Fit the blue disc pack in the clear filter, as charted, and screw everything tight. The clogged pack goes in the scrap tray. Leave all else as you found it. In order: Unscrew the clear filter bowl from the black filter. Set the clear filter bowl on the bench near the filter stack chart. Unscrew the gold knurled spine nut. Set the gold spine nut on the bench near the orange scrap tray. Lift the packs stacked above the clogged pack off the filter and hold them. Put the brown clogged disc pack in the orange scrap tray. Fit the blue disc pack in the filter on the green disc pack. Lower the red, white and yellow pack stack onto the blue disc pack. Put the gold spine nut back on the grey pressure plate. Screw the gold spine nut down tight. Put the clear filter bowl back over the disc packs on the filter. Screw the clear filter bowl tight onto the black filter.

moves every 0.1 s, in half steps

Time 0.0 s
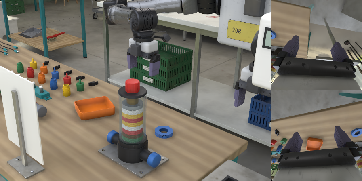C525 R510620549500600500571500429094e484583625 L584615463500600500571500430094e662578440

hold
B501500506
B504500520
B508500538
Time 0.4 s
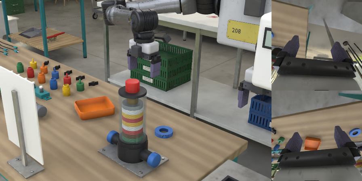C525 R511620544500600500573500432094e482583622 L588615462500600500574500432094e665578441

B511500553
B512499561
B512499561
B510499553
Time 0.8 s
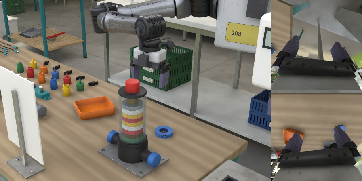C525 R516620521500600500584500446094e474583593 L606615453500600500584500446094e685578446

B507498539
B504499521
hold
hold
